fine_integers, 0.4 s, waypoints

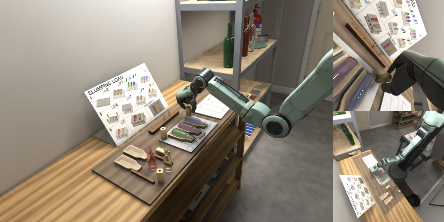R 706 -178 76, 0 -34 -94, 99 -14 5, 20, tips 20 29 149, 20 84 150, 8 52 89, -13 48 80. Base. Camera 219 786 697, 47 -73 -50, -86 -49 -10
70647,-17815,7611,21715,18628,-3330,1986,1956,2912,14868,1979,8393,14969,826,5223,8948,-1346,4814,7981,0,0,0

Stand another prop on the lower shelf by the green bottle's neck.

70575,-17688,8490,21713,18632,-3341,2137,1956,2712,14868,1972,8408,14959,821,5238,8977,-1345,4814,7993,1,0,1
